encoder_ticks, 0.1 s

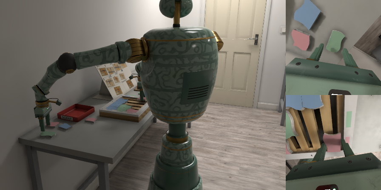R joints 43 2 -58 84 82 -130 57, 410 8 72, 0 -1 -100, 76 -64 1, 49. L joints 63 84 -101 67 121 -61 -126, 294 664 55, 0 1 -100, -86 51 1, 62. Torso joints 439. Base. Camera -1161 800 708, 84 -42 -33, -45 -89 -1
2533,2074,1384,3004,2976,567,2696,49,2770,3003,900,2809,3422,1356,612,62,439,0,0,2048

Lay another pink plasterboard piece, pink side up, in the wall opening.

2534,2079,1386,3008,2980,565,2693,39,2765,3004,898,2812,3421,1364,611,62,439,0,0,2048
